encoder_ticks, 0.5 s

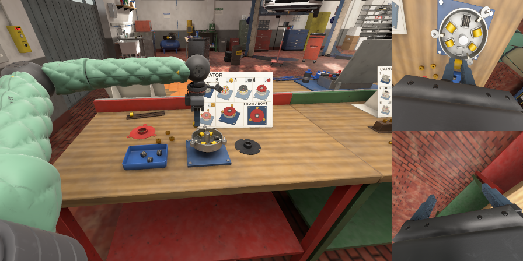R joints 115 78 -100 107 -81 102 -151, 660 -560 223, 0 0 -100, 0 100 0, 110. L joints 110 66 -103 118 -81 91 -7, 665 355 156, 0 1 -100, -84 -54 0, 17. Torso joints 623. Head 31 32. Camera 137 44 503, 72 43 -54, 51 -86 0
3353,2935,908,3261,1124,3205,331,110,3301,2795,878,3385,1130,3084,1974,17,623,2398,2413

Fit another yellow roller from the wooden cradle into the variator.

3353,2936,908,3262,1124,3204,331,110,3249,2792,866,3402,1086,3036,2028,0,623,2397,2413
